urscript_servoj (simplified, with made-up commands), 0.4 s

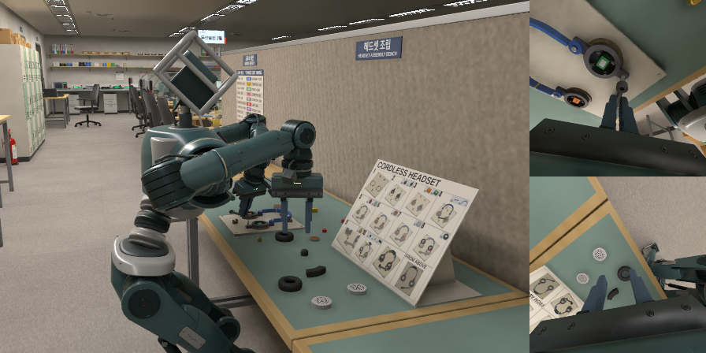R joints 77 120 -55 130 -69 104 -56, 198 -452 182, 0 0 -100, -94 35 0, 39. L joints 102 22 -103 132 -72 92 42, 234 112 60, -16 34 -93, -91 -42 0, 7. Torso joints 272. Base. Camera -196 -1419 517, 31 93 -21, 95 -31 0
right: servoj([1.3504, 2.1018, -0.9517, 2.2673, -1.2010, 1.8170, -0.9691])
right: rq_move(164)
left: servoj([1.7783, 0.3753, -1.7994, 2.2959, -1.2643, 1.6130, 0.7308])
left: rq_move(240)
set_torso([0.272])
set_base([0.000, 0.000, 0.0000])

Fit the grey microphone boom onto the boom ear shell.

left: servoj([1.7585, 0.3711, -1.8208, 2.2956, -1.2946, 1.5997, 0.7391])
left: rq_move(255)
